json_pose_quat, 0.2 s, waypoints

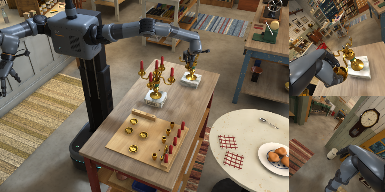R 607 -26 424, 0 0 -100, 100 0 0, 96, tips 17 -13 122, 29 106 123, 6 107 125, -18 107 121. L -224 709 238, -6 -1 -100, 84 54 -5, 27, tips 17 -24 123, 25 -68 124, 6 -68 124, -13 -41 62. Base. Camera 1337 959 1205, -73 -27 -63, -35 94 0
{"right": {"position": [0.607, -0.026, 0.424], "rotation": [0.000, -0.707, -0.707, 0.000], "gripper": 0.096, "thumb": [0.017, -0.013, 0.122], "index": [0.029, 0.106, 0.123], "middle": [0.006, 0.107, 0.125], "ring": [-0.018, 0.107, 0.121]}, "left": {"position": [-0.224, 0.709, 0.238], "rotation": [0.023, -0.480, -0.877, 0.018], "gripper": 0.027, "thumb": [0.017, -0.024, 0.123], "index": [0.025, -0.068, 0.124], "middle": [0.006, -0.068, 0.124], "ring": [-0.013, -0.041, 0.062]}, "base": [0.000, 0.000, 0.000]}

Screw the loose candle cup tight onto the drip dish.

{"left": {"position": [-0.225, 0.708, 0.238], "rotation": [0.024, -0.343, -0.939, 0.015], "gripper": 0.031, "thumb": [0.017, -0.022, 0.123], "index": [0.025, -0.071, 0.124], "middle": [0.006, -0.071, 0.124], "ring": [-0.013, -0.041, 0.064]}}
